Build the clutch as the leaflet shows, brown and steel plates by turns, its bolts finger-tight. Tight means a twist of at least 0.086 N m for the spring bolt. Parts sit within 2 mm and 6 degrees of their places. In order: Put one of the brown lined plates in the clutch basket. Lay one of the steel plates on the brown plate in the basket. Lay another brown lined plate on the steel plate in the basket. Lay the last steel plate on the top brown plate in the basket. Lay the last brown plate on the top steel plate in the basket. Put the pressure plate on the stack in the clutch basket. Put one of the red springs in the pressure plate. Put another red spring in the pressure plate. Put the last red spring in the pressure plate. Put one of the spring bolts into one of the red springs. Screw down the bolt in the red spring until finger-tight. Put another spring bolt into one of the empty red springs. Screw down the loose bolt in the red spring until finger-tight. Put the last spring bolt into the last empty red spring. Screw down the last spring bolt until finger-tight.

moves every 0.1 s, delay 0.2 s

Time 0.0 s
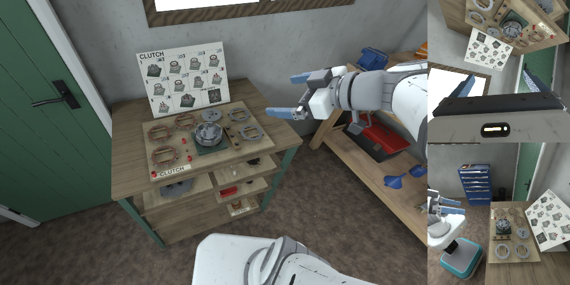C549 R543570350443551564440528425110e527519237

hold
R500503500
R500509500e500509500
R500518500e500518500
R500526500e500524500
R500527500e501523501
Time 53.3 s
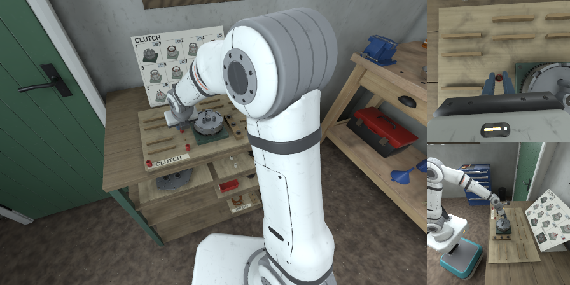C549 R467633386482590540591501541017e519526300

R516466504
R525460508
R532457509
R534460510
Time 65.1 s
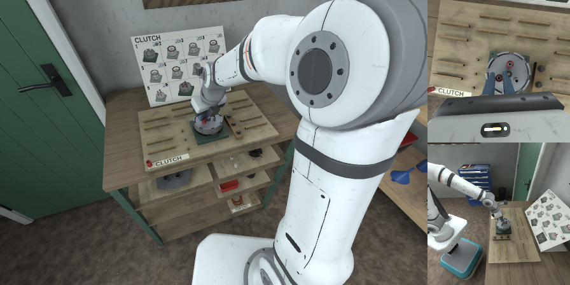C549 R491618383477591534583500555016e533519288

hold
hold
hold
hold
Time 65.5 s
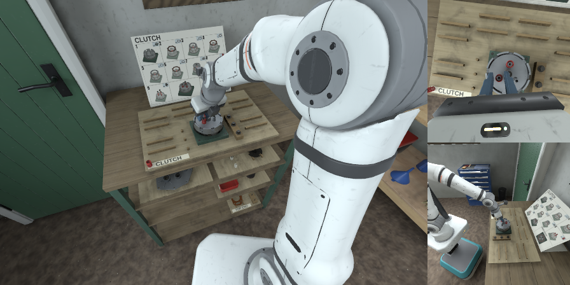C549 R491618383477591534583500555023e533519288

hold
R499491499
R497483497
R490484491500499500500
R481493484500498500504
R470502476500497500500
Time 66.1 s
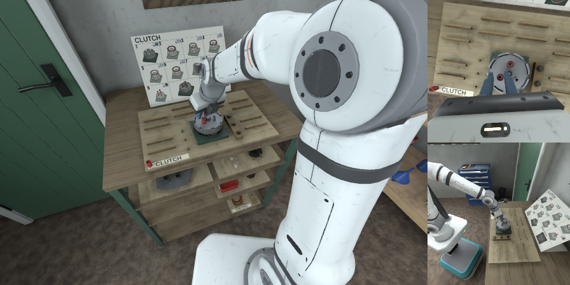C549 R490615383477591534583500555023e534518287

R462506469500496500500
R456508464500495501500
R453509462500495501500
R453510462500495500500
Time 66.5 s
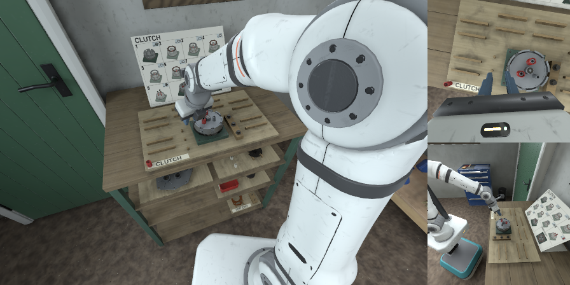C549 R478614372476591533581500559027e532517282

R453510462500495500500
R454510462500495500500
R455509463500495501500
R460509467500496501500
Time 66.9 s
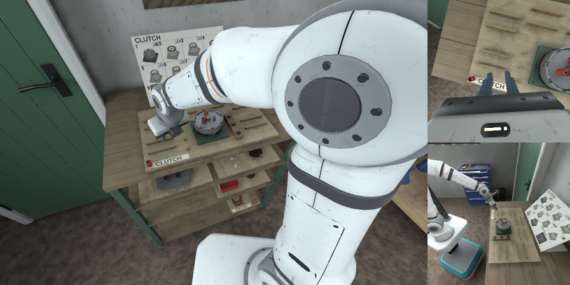C549 R459618357474591532577500564027e528517279

R468510474500497501500
R480515484500498500500
R490519491
R496515497
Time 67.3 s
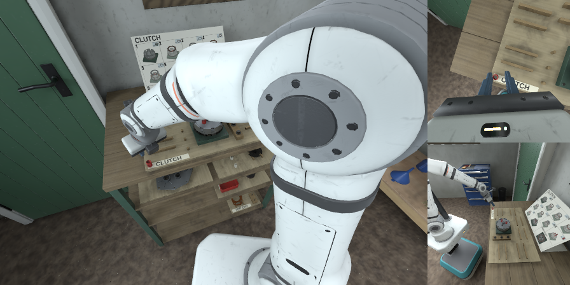C549 R446622345472591531574500568027e523518278

R499507499
R500501500500499501500
hold
hold
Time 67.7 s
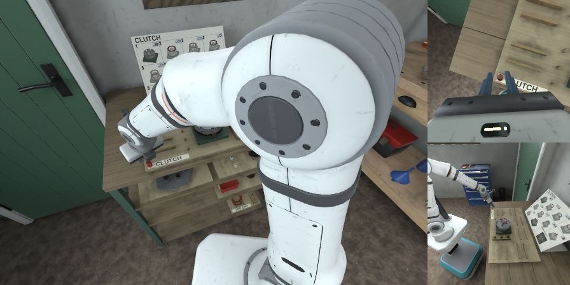C549 R443627343472591531573500568027e519519280

hold
hold
R501505500
R502511500
R502515500500501499500
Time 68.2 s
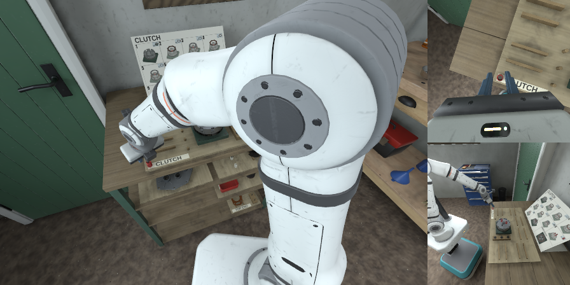C549 R443627343471591530572500569027e519519280

R501514500
R500510500
R500505500
hold
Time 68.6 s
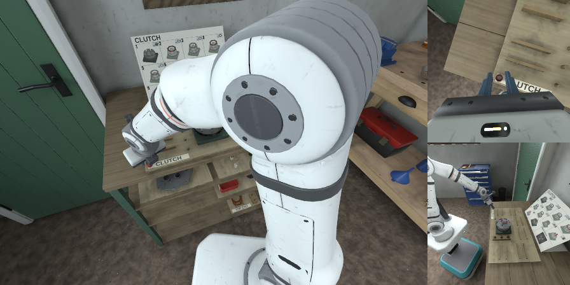C549 R443633343472591531573500568027e517520282

hold
R500500500500500500485
hold
hold
hold
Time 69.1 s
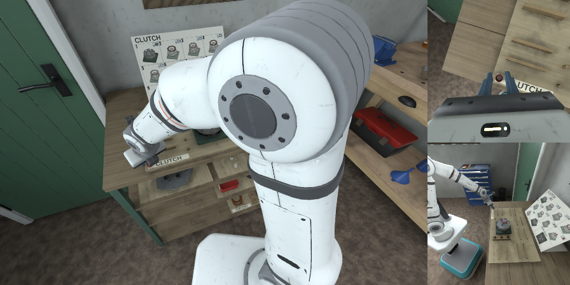C549 R443633343472591531573500568027e516520282

hold
hold
R500491500
R501482500
R505476504
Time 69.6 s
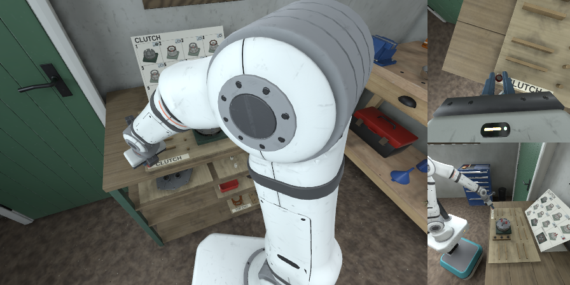C549 R443633343472591531573500568016e516520282

R512479508
R521483516500501500500
R529485522500502500500
R537486528500503500500
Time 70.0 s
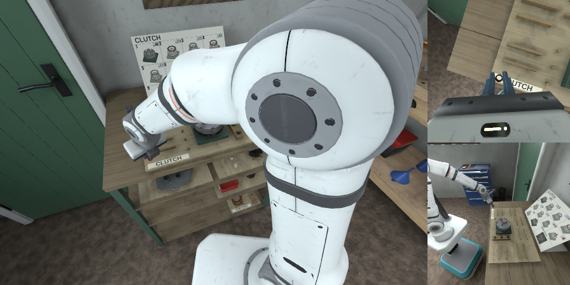C549 R446625345472591531573500568016e521519280

R541485531500503500500
R543485532500503500500
R543484532500503500500
R543485532500503499500
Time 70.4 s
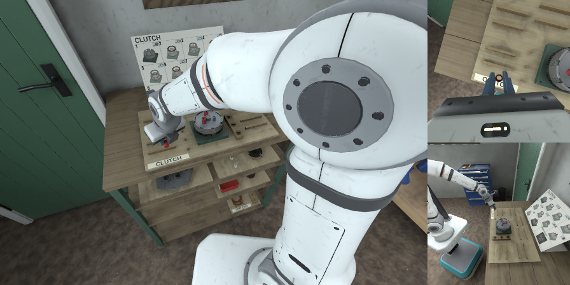C549 R459620355472591531575500566016e528517279

R543484532500503499500
R543485532500503499500
R543485532501503500500
R542485531501503500500
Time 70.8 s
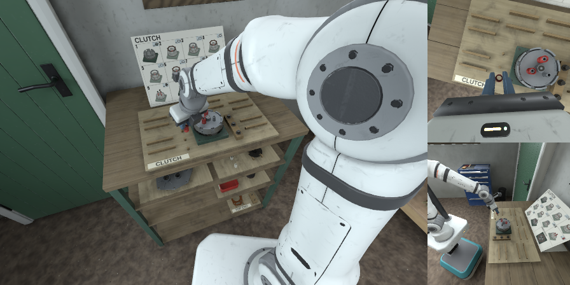C549 R478613370474591532578500563016e533517279

R540486530
R534489526500502499500
R527495520500502499500
R517504512500502500500
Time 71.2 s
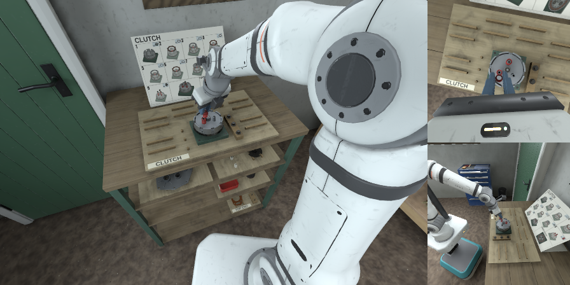C549 R494607382475591533580500560016e536517282

R508513506
R503513503
R500506501
R500501499
